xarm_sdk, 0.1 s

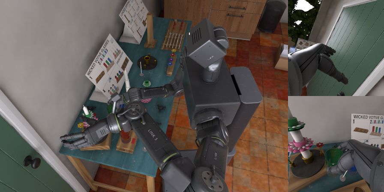R 514 -164 975, 45 35 -82, 62 -79 1, 48, tips 13 8 105, 18 69 105, 3 69 105, -10 64 102, -23 64 92. L 540 234 1450, 91 -33 -26, -39 -90 -21, 81, tips 13 10 103, 18 -89 104, 3 -89 105, -11 -90 102, -24 -88 86. Base. Camera 301 610 2066, 1 -62 -78, -100 4 -5
right.set_servo_cartesian([513.6, -164.4, 975.0, 179.2, -34.7, 38.7])
right.set_gripper_position(511)
right.move_thumb(13.3, 8.0, 104.6)
right.move_index(17.8, 68.7, 105.2)
right.move_middle(2.8, 69.3, 105.1)
right.move_ring(-10.4, 64.2, 101.6)
right.move_little(-23.0, 64.2, 91.6)
left.set_servo_cartesian([540.4, 234.2, 1449.5, -140.9, -70.5, -60.9])
left.set_gripper_position(850)
left.move_thumb(12.7, 10.3, 103.3)
left.move_index(17.7, -89.0, 104.3)
left.move_middle(3.3, -89.5, 105.3)
left.move_ring(-10.5, -90.1, 102.1)
left.move_little(-23.6, -87.9, 85.7)
base.move(0.0, 0.0, 0.0)

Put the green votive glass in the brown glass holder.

right.set_servo_cartesian([471.7, -129.0, 971.5, 179.9, -35.2, 47.3])
right.set_gripper_position(353)
right.move_thumb(13.3, 36.0, 98.6)
right.move_index(17.1, 52.0, 102.4)
right.move_middle(3.2, 59.8, 103.4)
right.move_ring(-9.9, 61.1, 101.1)
right.move_little(-23.0, 64.5, 91.7)
left.set_servo_cartesian([540.4, 234.4, 1449.5, -140.7, -70.4, -61.1])
base.move(0.1, 0.1, 0.0)
